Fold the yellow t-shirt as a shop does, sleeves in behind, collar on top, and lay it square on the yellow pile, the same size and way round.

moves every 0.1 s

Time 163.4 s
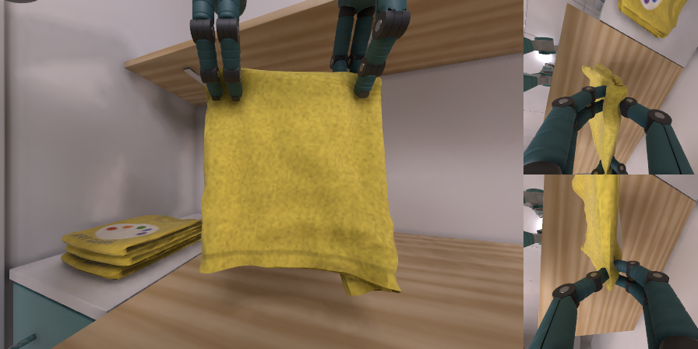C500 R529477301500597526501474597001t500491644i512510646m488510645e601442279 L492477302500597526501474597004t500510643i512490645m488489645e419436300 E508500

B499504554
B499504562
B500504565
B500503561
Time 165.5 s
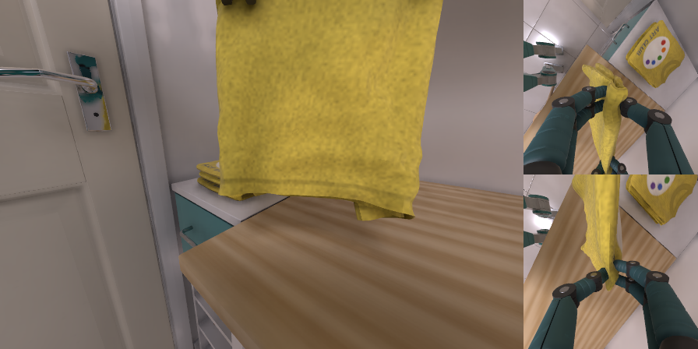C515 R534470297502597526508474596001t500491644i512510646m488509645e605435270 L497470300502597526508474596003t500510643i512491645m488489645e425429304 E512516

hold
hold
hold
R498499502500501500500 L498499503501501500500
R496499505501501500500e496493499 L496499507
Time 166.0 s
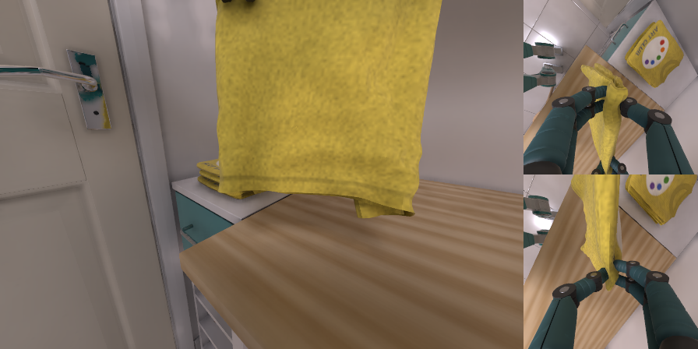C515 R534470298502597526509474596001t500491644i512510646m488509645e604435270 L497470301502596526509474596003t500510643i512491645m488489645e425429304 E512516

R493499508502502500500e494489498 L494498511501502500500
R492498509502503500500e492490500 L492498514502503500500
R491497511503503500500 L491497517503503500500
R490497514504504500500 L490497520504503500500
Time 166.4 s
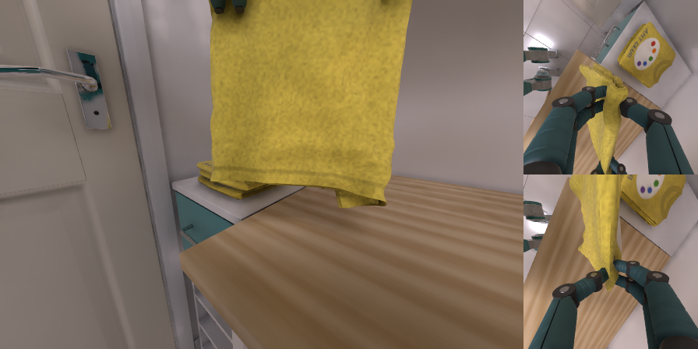C515 R530469303503596529513470595001t500492644i512510646m488509645e601431271 L493469308503596529513471595004t500510643i512491645m488489645e421431304 E512516

R489497517504504500500 L489497524504504500500
R488496520504505500500 L489496527504505500500
R487496521504505500500 L488496530504506500500
R487497522505506500500 L488496532505506500500
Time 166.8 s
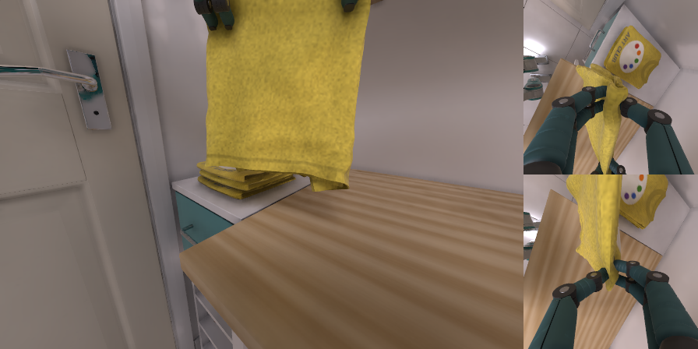C516 R525467311506594535520465592001t500492644i512511646m488509645e594430274 L488467320505594534521465591004t500510643i512491645m488489645e414434303 E512516

R487497524505506500500 L489496533506506500500
R488496524505506500500t500521488 L491496533506506500500
R490497524506506501500 L492497533505506500500
R491497524506506501500 L493497533505506500500
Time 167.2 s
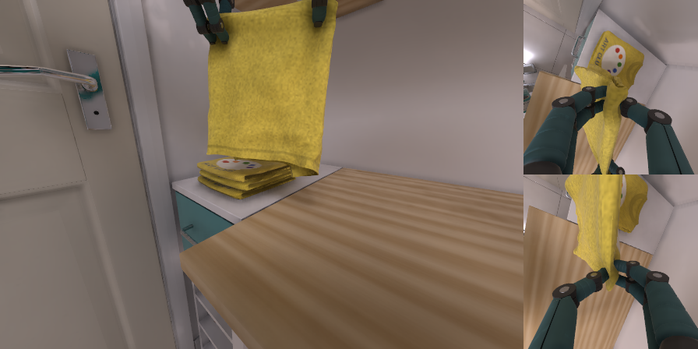C516 R520466322509591541528458586001t500492644i512511646m488509645e586429278 L484466335509591541529459586003t500510643i512491645m488489645e410438302 E512516

R491497524505506500500 L493497533506506500500m500516493
R491498524505506500500 L494498532506506500500e493504498
R492499524506506500500 L496498532505506500500e495504499
R493498524506506500500 L497498532505505499500e497504500
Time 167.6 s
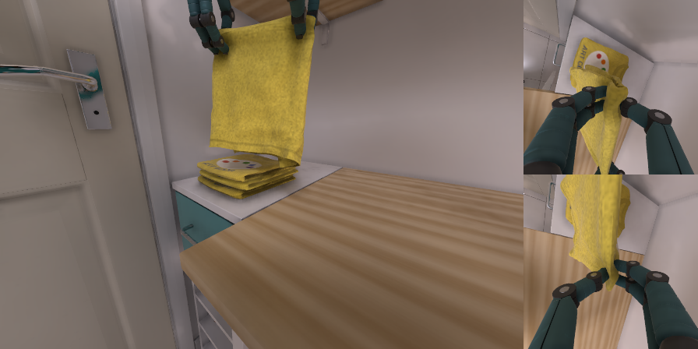C515 R516465333513587547536452580001t500492644i512511646m488509645e579429281 L482464350513588547537452580003t500510643i512491645m488489645e408440302 E512516

R493499524506505499500 L497499532506505499500
R493499525507504498500 L497499533507504498500
R494499527507503498500e484499503 L498499534508503498500
R494499528508503498500e484500503 L499499535508503498500
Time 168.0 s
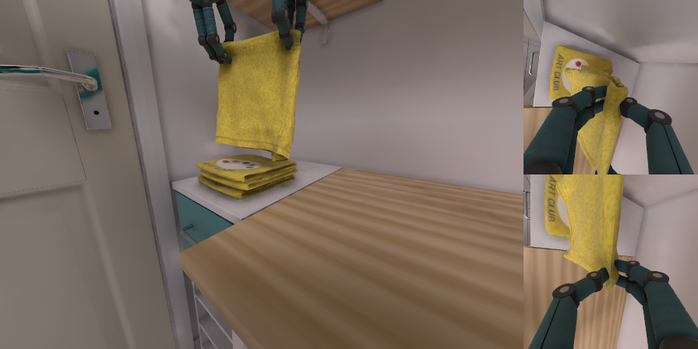C516 R513464344518582554539444573001t500492644i512511646m488509645e571429282 L481464364517582554540444572003t500510643i512491645m488489645e407443303 E512516

R496499529508503498500e483502504 L501499536508504497500
R497500530507503498500e484504504 L502500537508504497500
R499500529507503498500e484504504 L504500536508503497500
R501501528508503498500e487507505 L506499534507503498500
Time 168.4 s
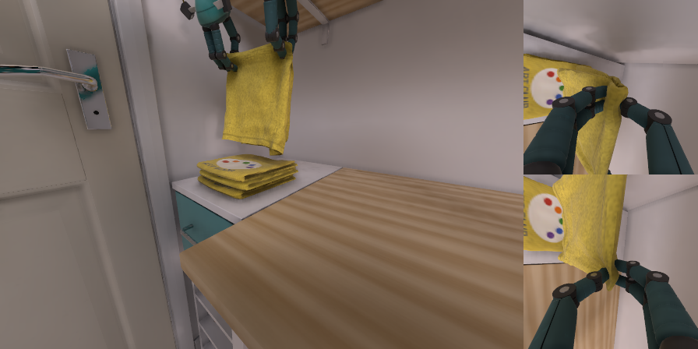C516 R512464357524575561541435564001t500492644i512511646m488509645e564430284 L483464380524575562541435564003t500510643i512491645m488489645e409445305 E512516

R505501527508503497500e491510505 L509500532507503498500
R508500525508503497500 L513499531508503497500
R512501523507503497500 L516501528507503497500
R515501521506502498500 L518500525507502497500
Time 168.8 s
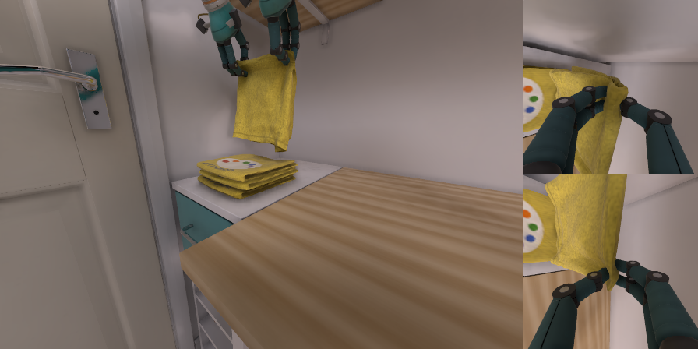C516 R516463368530567568540427555001t500492644i512511646m488509645e560434286 L489464394529568567541427555003t500510643i512491645m488490645e416448309 E512516

R518502521506500498500 L520501524506500497500
R520503522505499497500 L521502524505499496500
R520504522504499497500 L521503524505499496500
R519504521504499497500 L519503523505500497500
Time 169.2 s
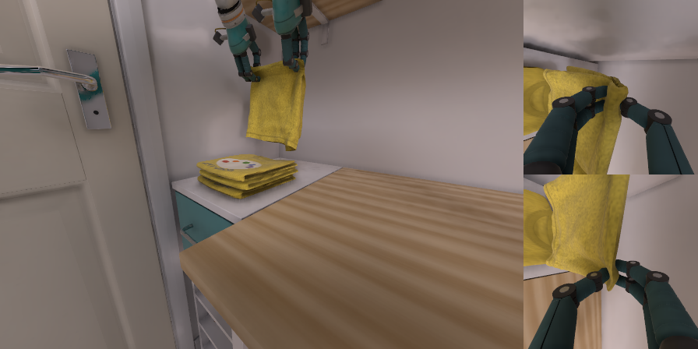C516 R524464377532561572537422550001t500492644i512511646m488510645e563437287 L498464404532561572537422550003t500510643i512491645m488490645e425451313 E512516

R518504519504499497500 L517503520504500498500
R517503517503500498500e504503501 L516503517503499498500
R514503514503500498500 L513502515503499498500
R511503512 L511502513503500498500
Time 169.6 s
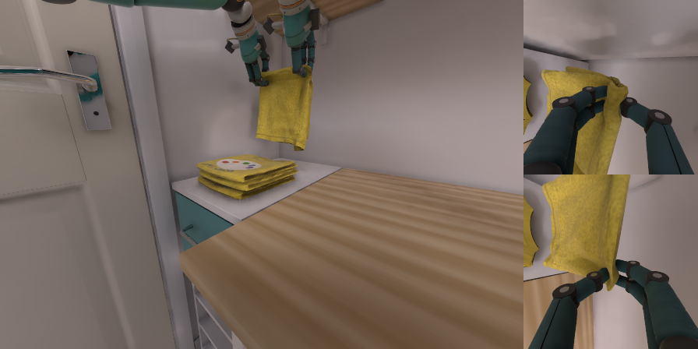C515 R530466384534557575534418547001t500492644i512511647m488510645e564439288 L504466411533557575534418547003t500511644i512491645m488490645e434453315 E512516

R510504510502499499500 L508502510
R507501507 L506501507502499499500
R504500503 L504500504
hold
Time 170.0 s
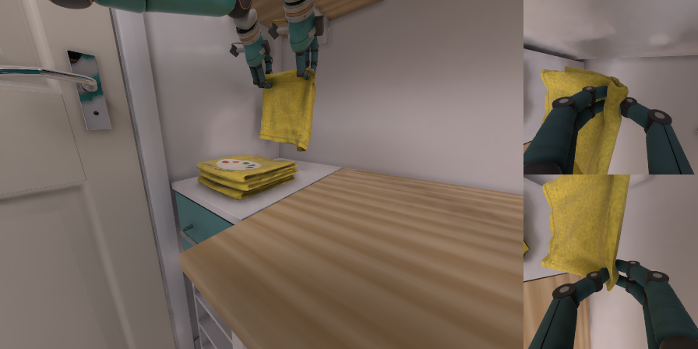C516 R533466387534555576533417546001t500492644i512511647m488510645e565441288 L507467414534555576533417545003t500511644i512491645m488490645e439454316 E512516

R500500500
hold
hold
E503493
